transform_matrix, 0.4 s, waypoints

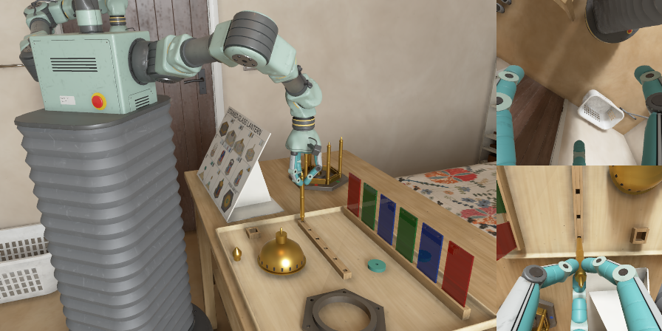R 77 -588 934, 0 0 -100, -6 100 0, 7, tips 0 -9 146, 10 6 146, -11 7 146. L 409 188 1204, 0 0 -100, -98 -22 0, 142, tips 0 82 147, 71 -41 147, -71 -41 147. Base. Camera -936 -790 1371, 88 31 -35, 32 -95 -4
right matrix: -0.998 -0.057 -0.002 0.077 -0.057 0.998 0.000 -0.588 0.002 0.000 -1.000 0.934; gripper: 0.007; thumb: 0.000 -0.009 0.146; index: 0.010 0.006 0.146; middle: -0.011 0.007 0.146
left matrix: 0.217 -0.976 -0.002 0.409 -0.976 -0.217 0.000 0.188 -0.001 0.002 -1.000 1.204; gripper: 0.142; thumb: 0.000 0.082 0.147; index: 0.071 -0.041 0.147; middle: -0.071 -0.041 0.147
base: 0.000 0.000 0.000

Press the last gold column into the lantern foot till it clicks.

right matrix: -0.998 -0.058 -0.003 0.158 -0.058 0.998 0.000 -0.573 0.003 0.000 -1.000 0.973; gripper: 0.003; thumb: 0.000 0.007 0.136; index: -0.011 -0.005 0.132; middle: 0.011 -0.006 0.131
left matrix: 0.217 -0.976 -0.003 0.409 -0.976 -0.217 0.000 0.189 -0.001 0.003 -1.000 1.204
base: 0.000 0.000 0.001
